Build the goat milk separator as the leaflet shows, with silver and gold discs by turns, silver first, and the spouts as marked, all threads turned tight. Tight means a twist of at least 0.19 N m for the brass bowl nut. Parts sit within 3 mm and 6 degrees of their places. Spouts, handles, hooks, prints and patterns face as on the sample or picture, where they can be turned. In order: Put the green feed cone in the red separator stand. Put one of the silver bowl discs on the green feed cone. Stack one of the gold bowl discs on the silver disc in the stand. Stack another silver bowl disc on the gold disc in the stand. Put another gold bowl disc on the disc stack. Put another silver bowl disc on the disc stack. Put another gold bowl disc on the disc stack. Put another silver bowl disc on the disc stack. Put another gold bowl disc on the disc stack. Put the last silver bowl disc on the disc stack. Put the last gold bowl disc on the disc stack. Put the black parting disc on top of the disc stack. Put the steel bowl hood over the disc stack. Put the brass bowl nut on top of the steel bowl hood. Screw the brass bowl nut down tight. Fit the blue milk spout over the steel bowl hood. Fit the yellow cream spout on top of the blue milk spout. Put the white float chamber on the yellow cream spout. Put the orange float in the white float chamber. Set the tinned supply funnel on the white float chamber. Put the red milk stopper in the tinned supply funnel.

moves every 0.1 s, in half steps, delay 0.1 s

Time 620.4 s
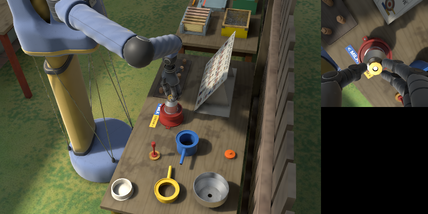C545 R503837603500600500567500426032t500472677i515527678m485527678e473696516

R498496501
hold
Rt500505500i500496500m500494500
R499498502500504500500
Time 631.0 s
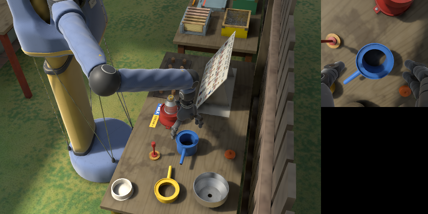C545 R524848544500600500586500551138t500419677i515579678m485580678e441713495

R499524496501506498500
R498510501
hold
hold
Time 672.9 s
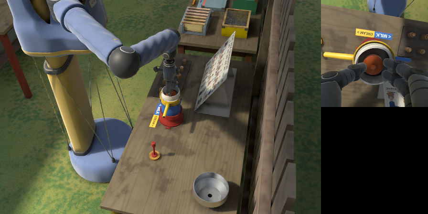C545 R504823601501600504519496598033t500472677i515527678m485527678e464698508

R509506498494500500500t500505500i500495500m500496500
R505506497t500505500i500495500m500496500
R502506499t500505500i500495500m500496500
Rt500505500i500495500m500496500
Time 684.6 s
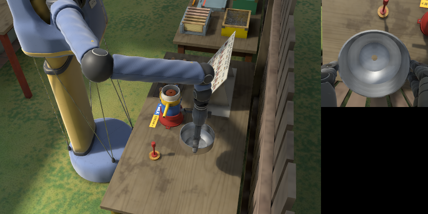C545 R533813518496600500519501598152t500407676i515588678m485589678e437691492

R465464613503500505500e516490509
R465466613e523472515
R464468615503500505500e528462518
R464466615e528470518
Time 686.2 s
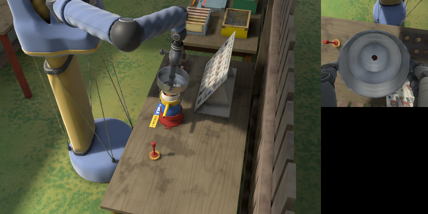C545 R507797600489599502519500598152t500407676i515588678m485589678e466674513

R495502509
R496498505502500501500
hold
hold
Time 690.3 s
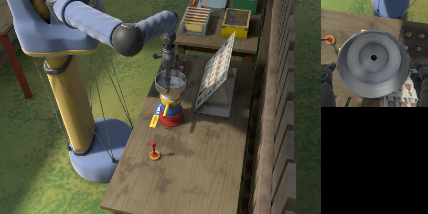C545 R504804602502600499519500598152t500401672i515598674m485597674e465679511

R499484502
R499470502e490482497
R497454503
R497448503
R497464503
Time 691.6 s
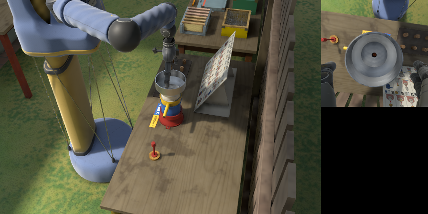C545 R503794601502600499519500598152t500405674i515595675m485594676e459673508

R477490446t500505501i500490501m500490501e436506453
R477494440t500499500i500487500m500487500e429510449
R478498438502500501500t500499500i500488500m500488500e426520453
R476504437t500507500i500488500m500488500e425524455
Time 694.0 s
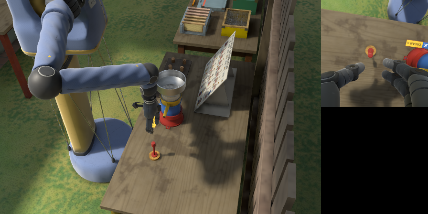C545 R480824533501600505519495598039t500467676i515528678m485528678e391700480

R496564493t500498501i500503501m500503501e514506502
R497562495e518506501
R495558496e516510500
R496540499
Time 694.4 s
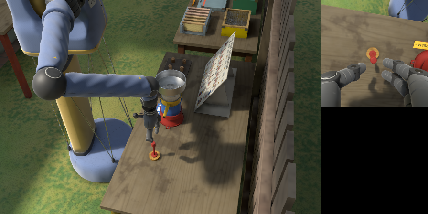C545 R479840530500600506519494598038t500469676i515529678m485529678e396702480

R498524501
hold
hold
R499496502
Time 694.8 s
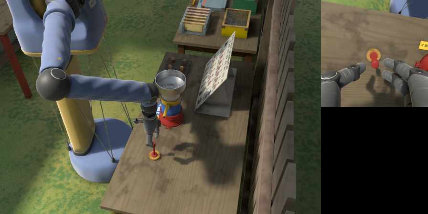C545 R479845530501600506519494598038t500469677i515530678m485529678e397702480

hold
hold
hold
R497510503t500505500i500495500m500495500e499510502
R499522504e502518501
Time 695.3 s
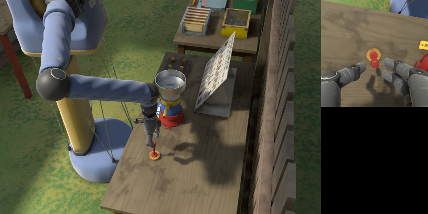C545 R479846530501600506519494598038t500469677i515530678m485529678e398703481

R499530502t500505500i500494500m500495500e504524501
R499528502t500505500i500494500m500495500e504522501
R498524501t500505500i500495500m500495500e506516502
R499516502501500498500t500505500i500494500m500495500e504508501
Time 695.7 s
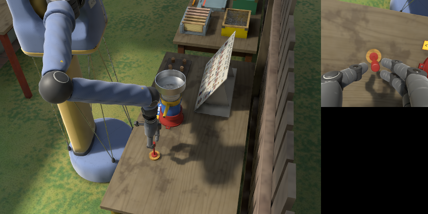C545 R479852530501600506519494598025t500475677i515523678m485523678e399707481

Rt500505500i500494500m500495500
Rt500505500i500494500m500495500
R497496503t500505500i500494500m500495500
Rt500505500i500494500m500495500
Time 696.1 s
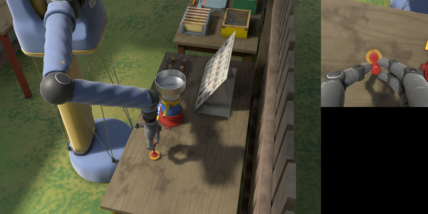C545 R479854530501600506519494598014t500481677i515517679m485518678e399707481

Rt500505498i500496498m500496498
Rt500514493i500489495m500489495
Rt500523488i500482491m500482492
Rt500525487i500481491m500480491
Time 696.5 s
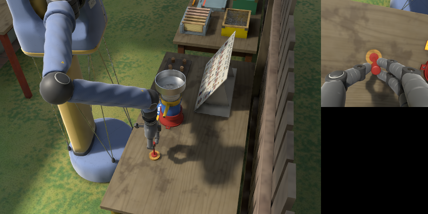C545 R479854530501600506519494598010t500483676i515514678m485516678e399707481

R499490502i500481491m500480491
R499478502
R499458504
R499434504i500482492
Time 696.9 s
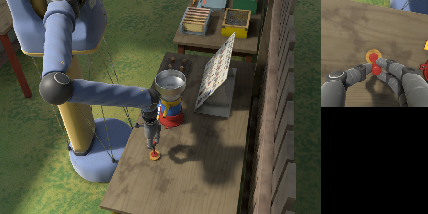C545 R479852530501600506519494598008t500484675i515513677m485516677e398707481

R498414506
R501400511
R503394513
R505388518
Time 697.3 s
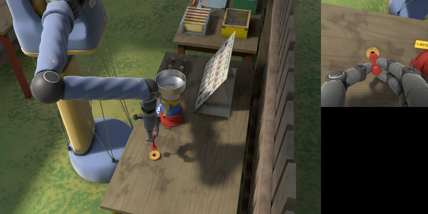C545 R479834531502600506519494598008t500484675i515513677m485516677e390704480

R506388522
R509390529e500480500
R511392534
R513396543
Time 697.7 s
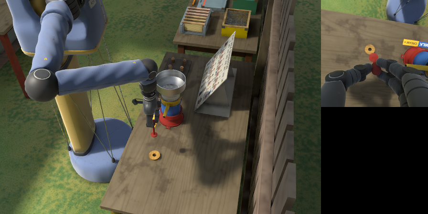C545 R481814535502600506519494598008t500484675i515513677m485516677e388702480

R514408547
R513428543e530478504
R512442539e528474504
R512446539e531472507
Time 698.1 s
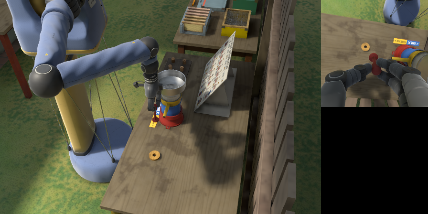C545 R484794544502600506519494598008t500484675i515513677m485516677e395696480

R514440554e540462507
R520432570e558446514
R525432582e568436519
R526442586e572442524
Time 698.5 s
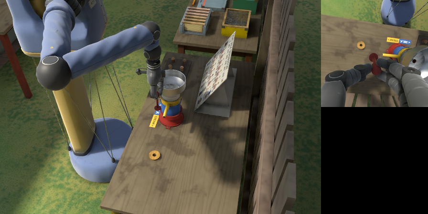C545 R488782555502600506519494598008t500484675i515513677m485516677e407684483

R529450591e575434529
R530456595e579422538
R531460600e580410547
R530468602e583426552
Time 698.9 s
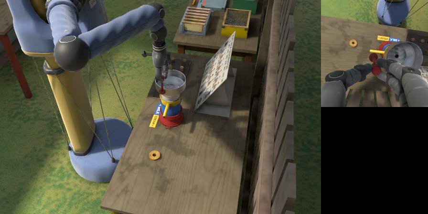C545 R494773574501600505519495598008t500484675i515513677m485516677e426667492

R532480602e586450550
R531500600e586474550
R526528586e579496544
R518558563e568522533
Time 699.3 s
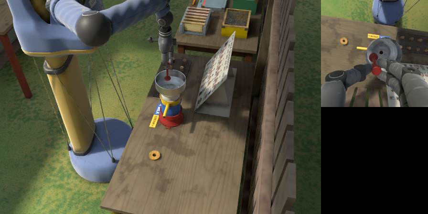C545 R501771594501600505519495598008t500484675i515513677m485516677e446658504

R510576538e548538515
R502586517e531550502
R496578505e517562490
R496564501
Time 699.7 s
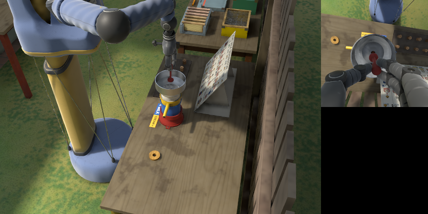C545 R504787601500600505519495598008t500484675i515513677m485516677e455666508

R498544501
R497526503
R499510504
hold
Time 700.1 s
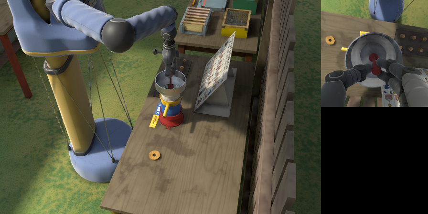C545 R504796601501600506519494598008t500484675i515513677m485516677e457671507

Rt500523489m500479491
hold
Rt500524488i500481492m500478490
R496502501502500499500
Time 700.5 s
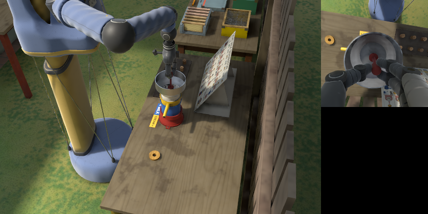C545 R504796601501600506519494598008t500484675i515513677m485516677e457672507

R494506498505500497500
R492508498
R496506499
R499506502
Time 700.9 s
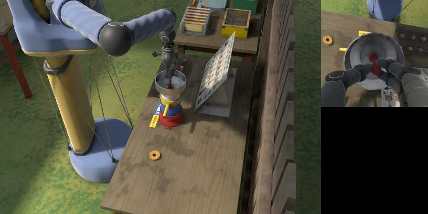C545 R503798600502600508518492598008t500484675i515513677m485516677e455674505

R499506504
R499506504
R497508503
R498508501
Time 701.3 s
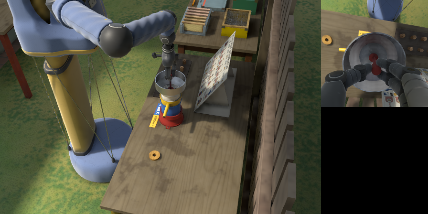C545 R503799601502600508518492598008t500484675i515513677m485516677e455675505

R498510501
R498510501
R497512503
hold
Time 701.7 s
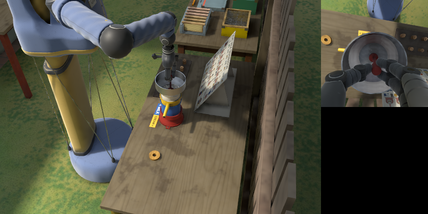C545 R503801601502600508518491598007t500484675i515513677m485516677e455676505

R498510501t500525487i500480491m500479491
R498504501
R498498501
R497492503
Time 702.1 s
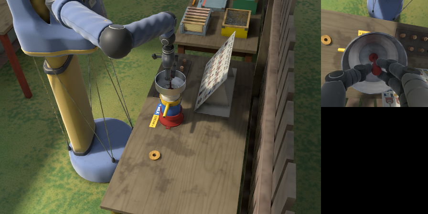C545 R503801600502600508518491598007t500485675i515513677m485516677e455676505

R497488503
R497488503
R497490503
hold
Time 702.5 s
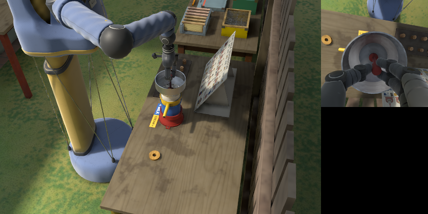C545 R503800600502600508518492598007t500485675i515513677m485516677e455675505

hold
hold
R498498501
R498502501
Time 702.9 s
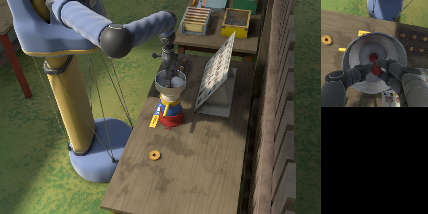C545 R503800600502600508518492598007t500485675i515513677m485516677e455675505

R498506501
hold
hold
hold
hold
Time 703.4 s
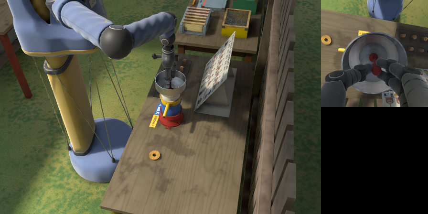C545 R503801600502600508518491598008t500484675i515513677m485516677e455676504

Rt500519491i500485493m500484493
Rt500507497i500495498m500494498
Rt500499500i500501500m500501500
R497496503t500498500i500502500m500502500
R499494504t500497500i500503500m500503500
R499490504t500496500i500504500m500504500e496496499
R499476504t500486500i500516500m500513500e489484495
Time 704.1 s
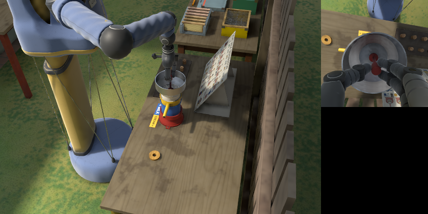C545 R503800600502600508518492598015t500480675i515517678m485520678e455675505

R497460503t500481501i500521500m500517500
R497442503t500486501i500517500m500514500
R498434501i500509500
R498436501t500498500i500502500
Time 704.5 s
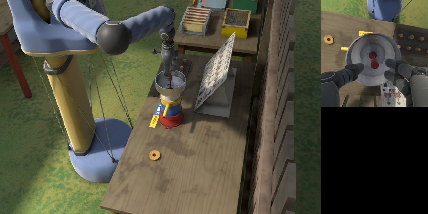C545 R503790600503600508518491598049t500464676i515536678m485535678e452670504

R499444504t500499500e483474495
R499460504e488480499
R499476504e492492498
R499488502e493500496
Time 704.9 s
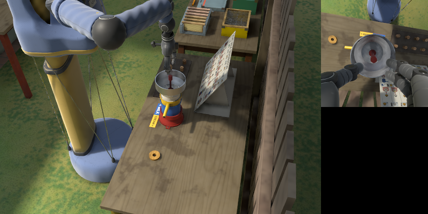C545 R503781601502600508518492598050t500463676i515536678m485536678e450666504

hold
R497498503
hold
hold
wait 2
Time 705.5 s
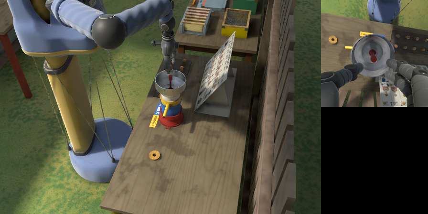C545 R503781601502600508518492598050t500463676i515536678m485536678e450665504

R497498503
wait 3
Rt500491500i500508500m500508500
Rt500483500i500517500m500517500
Rt500476500i500524500m500524500
Rt500473500i500527500m500527500
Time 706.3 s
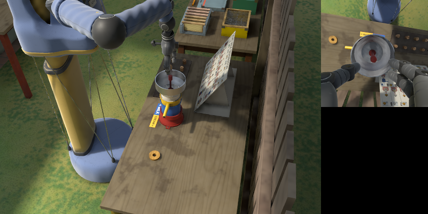C545 R503781601502600508518492598079t500448677i515550678m485550678e450665504

Rt500475500i500528500m500527500
Rt500472500i500523500m500525500
Rt500474499i500522499m500523499
Rt500473492i500528492m500528492
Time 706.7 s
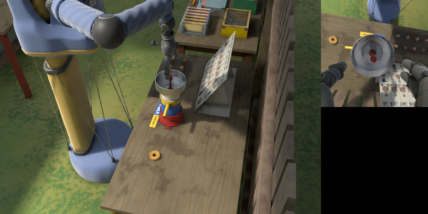C545 R503781601502600508518492598145t500414677i515581678m485582678e450665504

Rt500475486i500531485m500529485
Rt500476482i500530483m500529483
R499504504t500507505i500493505m500493505
R499520504496500501500t500506506i500492506m500492506
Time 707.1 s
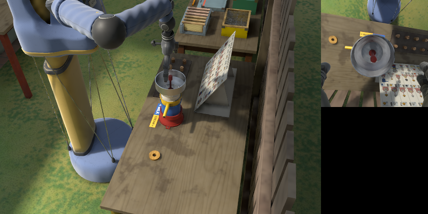C545 R503781601502600508518492598152t500389663i515611665m485612665e450665504

R498540506493500502500t500506505i500493505m500492505
R500554508491500502500i500502498
R500560508491502502500t500497497e540518521
R500550506491500502500e536516520
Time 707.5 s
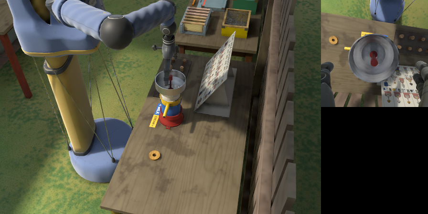C545 R503792601500600503519497598152t500396669i515603670m485603671e459669509

R499532504494500500500e523514513
R497512503
hold
hold
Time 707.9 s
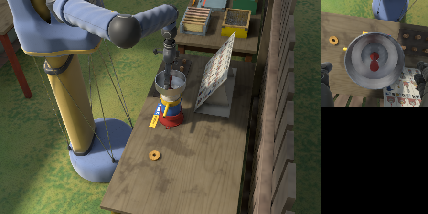C545 R503797602500600500519500598152t500395668i515604670m485603670e462670511

hold
hold
hold
R499498502
R499498502
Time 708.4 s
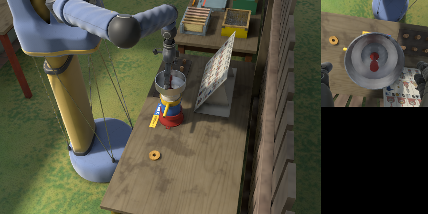C545 R504797602500600500519500598152t500395668i515604670m485603670e462670511

hold
hold
R497508503t500503503i500495504m500494504
R497518503
R497526503t500504503i500495503
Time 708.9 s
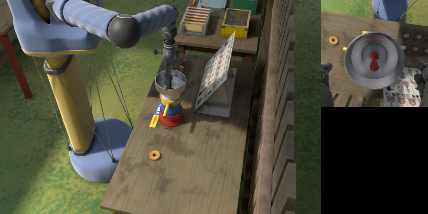C545 R504797602500600500519500598152t500395668i515603670m485603671e463670511

R497526503t500507504i500493504m500494503
R497522503t500507504i500493504m500495503
R498514501i500495503m500495503
Rt500504502i500495503m500496502
